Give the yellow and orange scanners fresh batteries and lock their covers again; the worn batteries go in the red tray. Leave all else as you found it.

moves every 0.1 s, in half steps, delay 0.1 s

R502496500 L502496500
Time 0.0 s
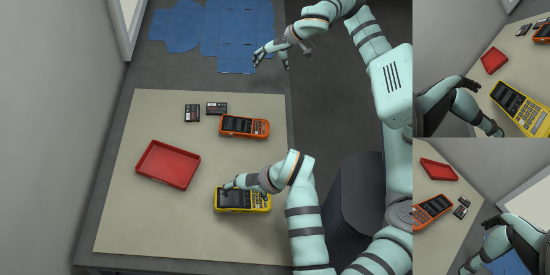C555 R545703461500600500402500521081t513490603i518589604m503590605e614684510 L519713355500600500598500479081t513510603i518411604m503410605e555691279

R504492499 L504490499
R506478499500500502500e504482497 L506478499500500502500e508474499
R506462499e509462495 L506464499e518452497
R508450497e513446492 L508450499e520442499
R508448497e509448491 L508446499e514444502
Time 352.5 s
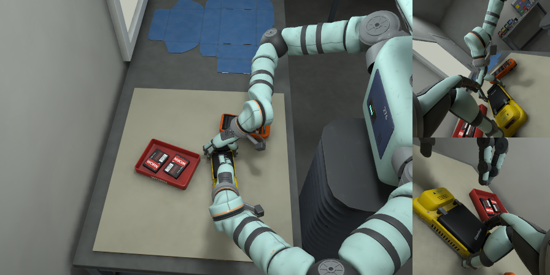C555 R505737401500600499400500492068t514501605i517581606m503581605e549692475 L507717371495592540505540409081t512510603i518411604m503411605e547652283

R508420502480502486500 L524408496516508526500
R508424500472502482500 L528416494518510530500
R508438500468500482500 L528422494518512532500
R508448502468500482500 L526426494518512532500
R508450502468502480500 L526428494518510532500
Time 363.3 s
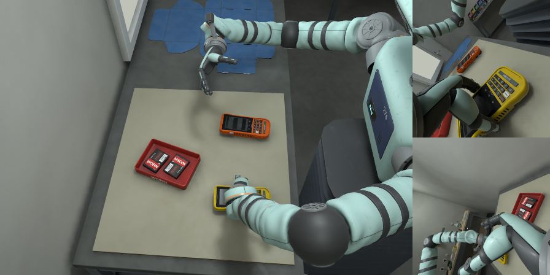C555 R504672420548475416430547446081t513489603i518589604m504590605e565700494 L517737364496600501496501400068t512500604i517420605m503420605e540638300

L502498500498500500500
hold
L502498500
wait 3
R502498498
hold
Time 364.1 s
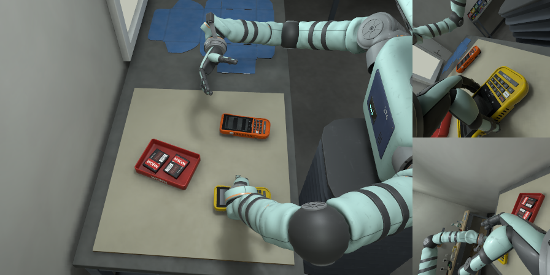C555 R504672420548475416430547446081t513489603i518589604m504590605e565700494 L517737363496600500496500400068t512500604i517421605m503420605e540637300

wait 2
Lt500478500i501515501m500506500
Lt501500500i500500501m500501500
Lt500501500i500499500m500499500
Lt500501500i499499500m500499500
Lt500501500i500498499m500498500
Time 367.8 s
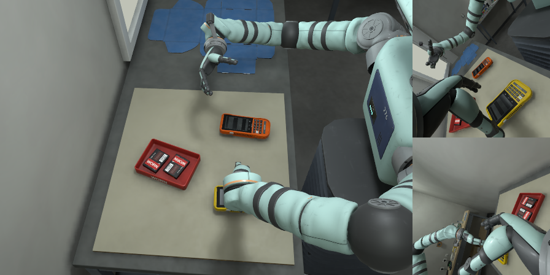C555 R504672420548475416430547446081t513489603i518589604m504590605e565700494 L515707355496600500496500400081t513511603i517410604m503410605e556618292

hold
hold
hold
hold
hold
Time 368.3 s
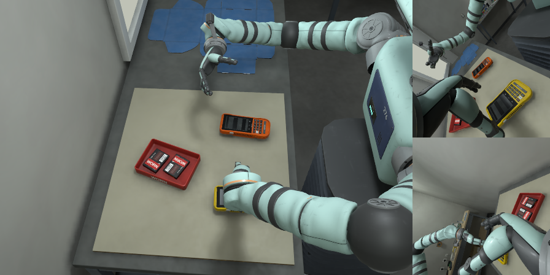C555 R504672420548475416430547446081t513489603i518589604m504590605e565700494 L515707355496600500496500400081t513511603i517410604m503410605e556618292

hold
hold
hold
hold
hold
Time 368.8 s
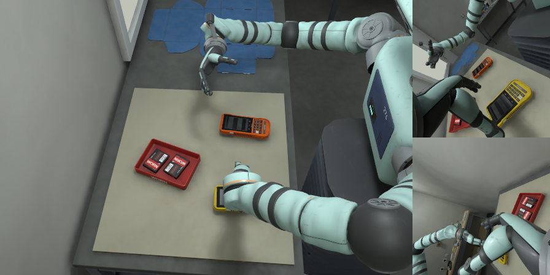C555 R504672420548475416430547446081t513489603i518589604m504590605e565700494 L515707355496600500496500400081t513511603i517410604m503410605e556618292

done
